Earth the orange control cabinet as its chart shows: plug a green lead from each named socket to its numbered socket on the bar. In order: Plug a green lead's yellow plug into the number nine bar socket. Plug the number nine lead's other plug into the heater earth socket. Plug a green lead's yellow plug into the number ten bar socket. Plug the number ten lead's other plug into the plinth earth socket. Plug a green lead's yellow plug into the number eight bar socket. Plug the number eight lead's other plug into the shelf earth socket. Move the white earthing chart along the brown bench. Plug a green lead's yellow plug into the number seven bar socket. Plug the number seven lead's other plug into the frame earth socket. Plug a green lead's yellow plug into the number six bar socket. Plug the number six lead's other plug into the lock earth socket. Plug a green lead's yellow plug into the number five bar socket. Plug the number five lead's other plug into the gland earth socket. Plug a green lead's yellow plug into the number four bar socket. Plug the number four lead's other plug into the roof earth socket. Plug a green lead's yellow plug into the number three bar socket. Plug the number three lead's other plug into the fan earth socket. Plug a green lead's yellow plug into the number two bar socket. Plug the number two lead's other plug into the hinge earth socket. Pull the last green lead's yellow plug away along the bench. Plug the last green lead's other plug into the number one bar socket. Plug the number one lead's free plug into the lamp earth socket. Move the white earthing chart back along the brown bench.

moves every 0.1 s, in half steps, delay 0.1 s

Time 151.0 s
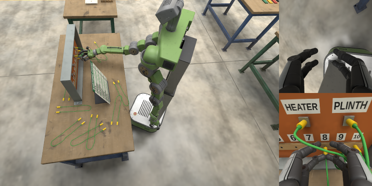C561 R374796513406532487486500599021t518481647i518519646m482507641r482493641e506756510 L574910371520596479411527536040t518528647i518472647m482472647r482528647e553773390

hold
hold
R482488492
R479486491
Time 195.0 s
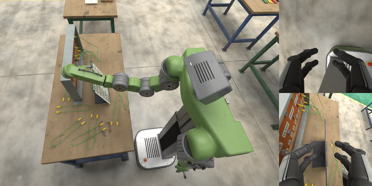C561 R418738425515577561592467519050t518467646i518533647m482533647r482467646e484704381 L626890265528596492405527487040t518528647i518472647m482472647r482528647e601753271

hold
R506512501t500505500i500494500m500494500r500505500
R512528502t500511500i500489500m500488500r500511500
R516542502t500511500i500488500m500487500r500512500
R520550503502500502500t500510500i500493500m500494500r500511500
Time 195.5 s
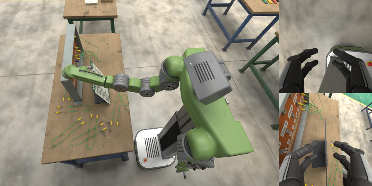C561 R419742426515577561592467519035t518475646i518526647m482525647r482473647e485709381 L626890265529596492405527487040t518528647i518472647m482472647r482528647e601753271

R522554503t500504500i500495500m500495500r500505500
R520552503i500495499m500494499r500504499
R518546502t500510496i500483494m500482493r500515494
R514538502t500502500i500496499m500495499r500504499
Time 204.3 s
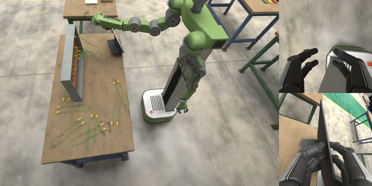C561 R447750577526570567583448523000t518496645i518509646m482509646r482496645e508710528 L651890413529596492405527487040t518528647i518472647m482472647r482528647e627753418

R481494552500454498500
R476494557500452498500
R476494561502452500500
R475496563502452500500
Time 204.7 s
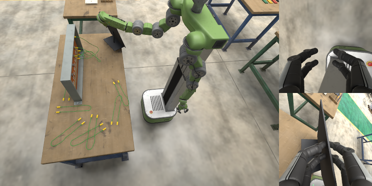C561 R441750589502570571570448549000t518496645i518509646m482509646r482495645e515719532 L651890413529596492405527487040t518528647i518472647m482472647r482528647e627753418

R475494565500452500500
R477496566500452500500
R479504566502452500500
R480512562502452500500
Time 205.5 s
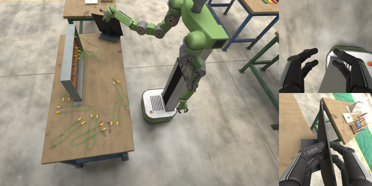C561 R431756613460571559528448581000t518496645i518509646m482508646r482495645e525728546 L651889413529596492405527487040t518528647i518472647m482472647r482528647e627753418

R503508504487484504500t500523486i500457464m500458465r500534477
R506502501477488507500
R504496501473488506500
R502492502477490505500
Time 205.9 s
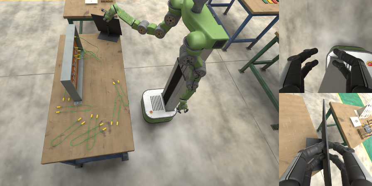C561 R431757614451576542521463591000t518495645i518508645m482508646r482495645e527728550 L651890413528596492405527487040t518528647i518472647m482472647r482528647e627753418

R502492500488494502500i500458465m500459467r500536475
hold
hold
R504494497500500502500
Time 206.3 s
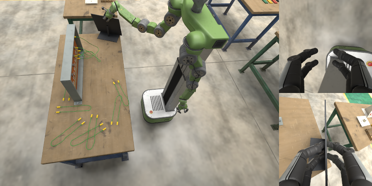C561 R431757614450578539519467592000t518495646i518508645m482508645r482495645e527726552 L651890413529596492405527487040t518528647i518472647m482472647r482528647e627753418

hold
hold
hold
hold
R500496498
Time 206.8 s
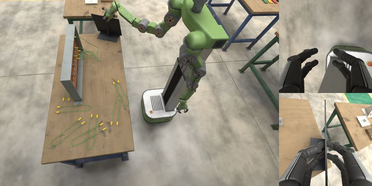C561 R431757614449577538520467592000t518495646i518508645m482508645r482495645e528727552 L651890413529596492405527487040t518528647i518472647m482472647r482528647e627753418

hold
R501496496
hold
hold
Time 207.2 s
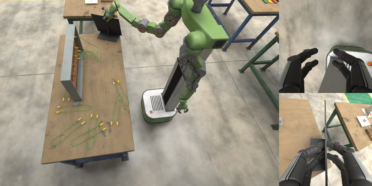C561 R431757614450577538520467592000t518495646i518508645m482508645r482495645e527726552 L651890413529596492405527487040t518528647i518472647m482472647r482528647e627753418

hold
R502498498t500513493i500476486m500476487r500520490
Rt500501500i500499500m500499500r500501500
Rt500499500i500501500m500501500r500499500
Rt500499500i500501500m500501500
Rt500499499i500501499m500501499r500499499
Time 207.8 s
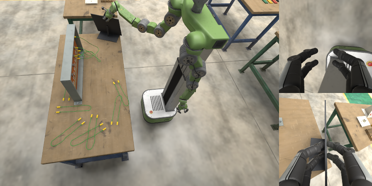C561 R431757613449577539520467592002t518492647i518510646m482510646r482492646e527726552 L651890413528596492405527487040t518528647i518472647m482472647r482528647e627753418

Rt500498499i500502499m500502499r500499499
Rt500490500i500509500m500509500r500491500
Rt500483500i500515501m500514501r500483500
Rt500484500m500512501r500482500
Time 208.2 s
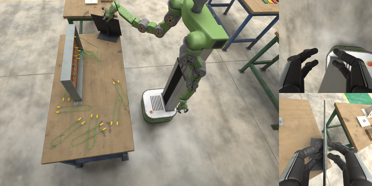C561 R431757614449577539520467592020t518482646i518518646m482517646r482483646e527726552 L651890413528596492405527487040t518528647i518472647m482472647r482528647e627753418

Rt500492500i500507501r500490501
Rt500499500r500498500
Rr500501500
Rm500501500
hold
R503492496
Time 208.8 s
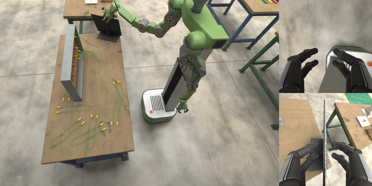C561 R431757614449577538520467592034t518475646i518525647m482525647r482474646e527726552 L651890413528596492405527487040t518528647i518472647m482472647r482528647e627753418

R501482494
R500466488
R498446482
R497436475
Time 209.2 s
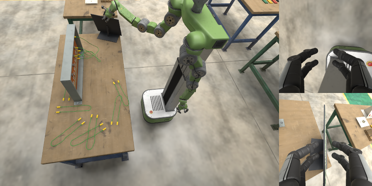C561 R430749611449577539520467592034t518475646i518525647m482525647r482474646e527724551 L651890413528596492405527487040t518528647i518472647m482472647r482528647e627753418

R497436477
R496448481
R500466488
R501482494
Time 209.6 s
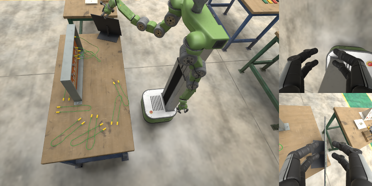C561 R430740608449577539520467592034t518475646i518525647m482525647r482474646e525720550 L651890413528596492405527487040t518528647i518472647m482472647r482528647e627753418

R500492498
hold
R502498498
hold
R506502483
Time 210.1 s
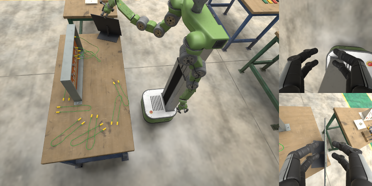C561 R429739608449577538520467592034t518475646i518525647m482525647r482474646e525720550 L651890413528596492405527487040t518528647i518472647m482472647r482528647e627753418

R512508457498498502500
R520516424496496501500
R528522397496494501500
R530526379494494501500
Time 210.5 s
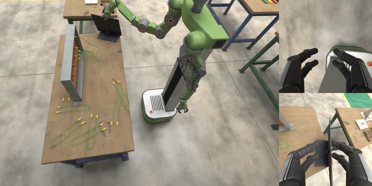C561 R432742596448577536518469593034t518475646i518525647m482525647r482474646e530726543 L651890413529596492405527487040t518528647i518472647m482472647r482528647e627753418

R533528375494494503500
R533528375494492503500
R531530375494492501500
R531530377492494501500
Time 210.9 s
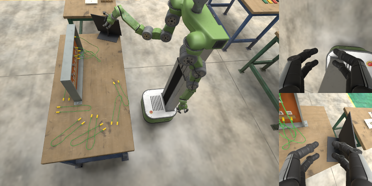C561 R439748570444577530514473595034t518475646i518525647m482525647r482474646e541735532 L651890413528596492405527487040t518528647i518472647m482472647r482528647e627753418

R531530377492494501500
R531530377494492501500
R533530375494492501500
R533530375492494501500
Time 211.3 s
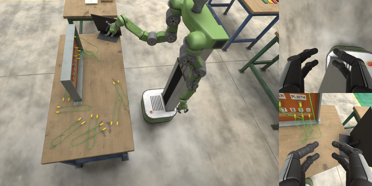C561 R445754544442578524510477597034t518475646i518525647m482525647r482474646e551741523 L651890413528596492405527487040t518528647i518472647m482472647r482528647e627753418

R531530377492494501500
R530530379494492501500
R531530377494492501500
R533530377492492501500
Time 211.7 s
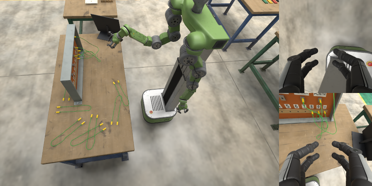C561 R452760517440578518505481598034t518475646i518525647m482525647r482474646e559745518 L651890412528596492405527487040t518528647i518472647m482472647r482528647e627753418

R532530379492492501500
R532530379492492501500
R531530377492492501500
R530530379494494501500
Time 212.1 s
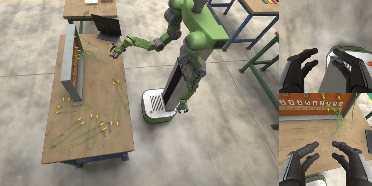C561 R459767491438578511501486599034t518475646i518525647m482525647r482474646e562747513 L651890412528596492405527487040t518528647i518472647m482472647r482528647e627753418

R532530379494494501500
R532530379492492501500
R532530379492492501500
R532528379492492501500
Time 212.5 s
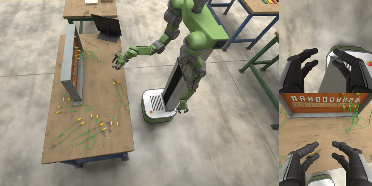C561 R465773465437577505497490599034t518475646i518525647m482525647r482474646e561748507 L651890412528596492405527487040t518528647i518472647m482472647r482528647e627753418

R532528379492492501500
R532528379492492501500
R532530379492492501500
R532528385492492501500
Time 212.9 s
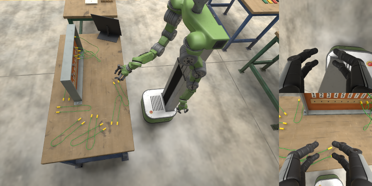C561 R472779439436577499492495600034t518475646i518525647m482525647r482474646e559747496 L651890412528596492405527487040t518528647i518472647m482472647r482528647e627753418

R531526391492492499500
R524522408492494499500
R517516434494496499500
R511508461496496499500
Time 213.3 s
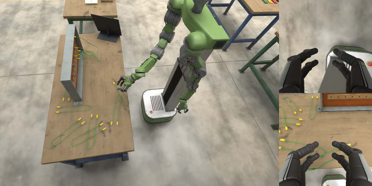C561 R478785417436577493488499599034t518475646i518525647m482525647r482474646e558745486 L651890412528596492405527487040t518528647i518472647m482472647r482528647e627753418

R506502485
hold
hold
R497500504
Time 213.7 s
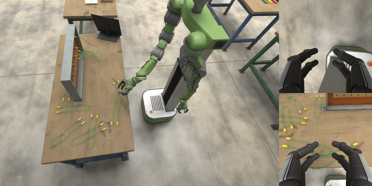C561 R479785413436577492487500599034t518475646i518525647m482525647r482474646e558745485 L651890412528596492405527487040t518528647i518472647m482472647r482528647e627753419

B502502501
B508507505
B517514511
B526521516
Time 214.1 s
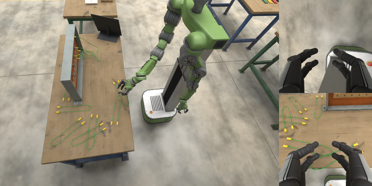C561 R479785411436576490486500599034t518475646i518525647m482525647r482474646e554745481 L650890411528596492405527486040t518528647i518472647m482472647r482528647e625753416

B534527521
B541533525
B546538529
B549542531
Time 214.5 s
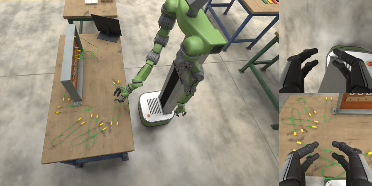C561 R469785388437577486479500598034t518475646i518525647m482525647r482474646e540745461 L641890400529596494406527480040t518528647i518472647m482472647r482528647e614753401

B551543532
B551543532
B549542532
B547540530
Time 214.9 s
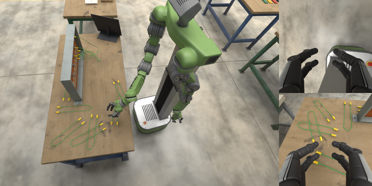C561 R459786353439577481470500595034t518475646i518525647m482525647r482474646e523745434 L629890382529596497408527471040t518528647i518472647m482472647r482528647e603753381

B542535527
B536530523
B529524518
B521517513
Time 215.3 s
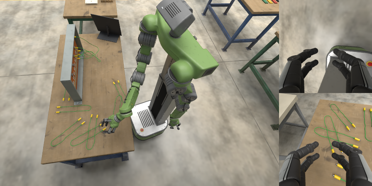C561 R454786323441577476462500593034t518475646i518525647m482525647r482474646e512745413 L621890366530596500411528464040t518528647i518472647m482472647r482528647e596753366

B511509507
hold
hold
hold
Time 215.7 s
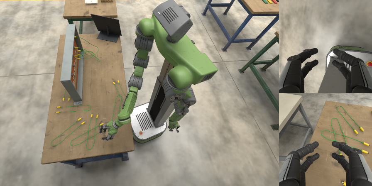C561 R453786319441577475461500592034t518475646i518525647m482525647r482474646e511745409 L620890363530596500412527462040t518528647i518472647m482472647r482528647e595753363

hold
hold
hold
hold
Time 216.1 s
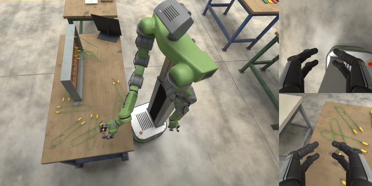C561 R454785319441577475461500592034t518475646i518525647m482525647r482474646e511745409 L620890364529596500411527462040t518528647i518472647m482472647r482528647e595753363

hold
hold
hold
R474500506492504510500
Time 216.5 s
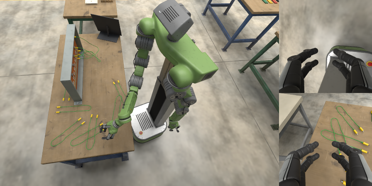C561 R454785319441577475461500592034t518475646i518525647m482525647r482474646e511745409 L620890364529596500411527462040t518528647i518472647m482472647r482528647e595753363

R443504511484508522500
R420512525475506535500
R411514536466500544500
R432522548464488545500
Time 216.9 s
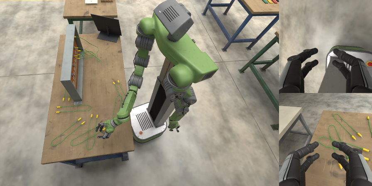C561 R441787322427561469464506593034t518475646i518525647m482525647r482474646e510751417 L620890364529596500411527462040t518528647i518472647m482472647r482528647e595753363

R466524555467474543500
R506530559475462535500
R535530560481454529500
R566530560488446523500
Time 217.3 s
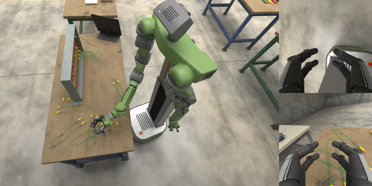C561 R437792334426529440440512579034t518475646i518525647m482525647r482474646e517761440 L620890364529596500411527462040t518528647i518472647m482472647r482528647e595753363

R582530558493444517500
R575522549497454512500
R561512536499464508500
R553508529501468507500
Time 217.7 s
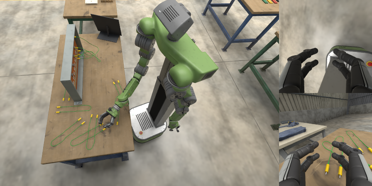C561 R451796343445522419418507557034t518475646i518525647m482525647r482474646e525756455 L620890364529596500411527462040t518528647i518472647m482472647r482528647e595753363

R553510529502468505500
R563518535507462503500e521460517
R575524544512456503500
R565526542514462502500
